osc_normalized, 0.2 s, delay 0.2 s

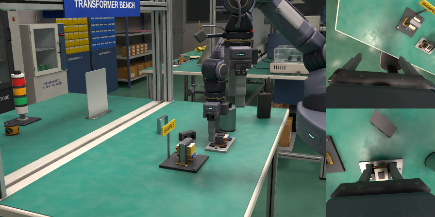R 458 -58 33, 0 0 -100, -35 -94 0, 51. L 438 265 237, 0 0 -100, 0 -100 0, 110. Base. Camera 569 1132 429, 5 -97 -24, -100 -4 -2

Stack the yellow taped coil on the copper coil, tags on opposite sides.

[0.003, -0.003, 0.053, 0.000, 0.000, 0.000, 0.08, 0.000, 0.000, 0.000, 0.000, 0.000, 0.000, -1.00, 0.000, 0.000, 0.000]
